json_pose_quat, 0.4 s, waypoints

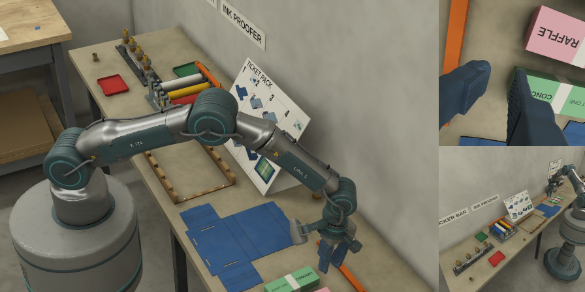R 567 -407 72, -8 0 -100, -100 0 8, 24. Base. Camera -159 -1248 1324, 35 71 -61, 90 -45 -1
{"arm": {"position": [0.567, -0.407, 0.072], "rotation": [0.026, 0.708, -0.705, -0.027], "gripper": 0.024}, "base": [0.000, 0.000, 0.000]}

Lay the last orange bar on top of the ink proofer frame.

{"arm": {"position": [0.632, -0.402, 0.051], "rotation": [0.033, 0.707, -0.705, -0.035]}}
